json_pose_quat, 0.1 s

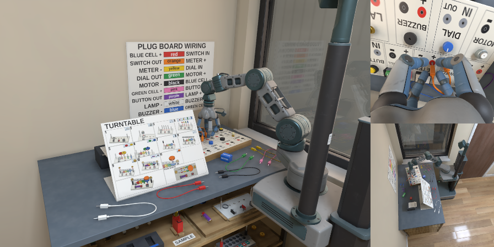R 652 41 72, 0 0 -100, 41 91 0, 31, tips 0 -24 158, 24 0 157, 0 26 158, -26 0 158. Base. Camera -467 866 610, 81 -49 -33, -51 -86 2
{"arm": {"position": [0.652, 0.041, 0.072], "rotation": [0.002, -0.211, -0.977, 0.002], "gripper": 0.031, "thumb": [0.000, -0.024, 0.158], "index": [0.024, 0.000, 0.157], "middle": [0.000, 0.026, 0.158], "ring": [-0.026, 0.000, 0.158]}, "base": [0.000, 0.000, 0.000]}

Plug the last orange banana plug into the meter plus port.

{"arm": {"position": [0.652, 0.042, 0.072], "rotation": [-0.001, -0.211, -0.977, -0.001], "index": [0.025, 0.000, 0.157], "middle": [0.000, 0.025, 0.157], "ring": [-0.025, 0.000, 0.158]}}
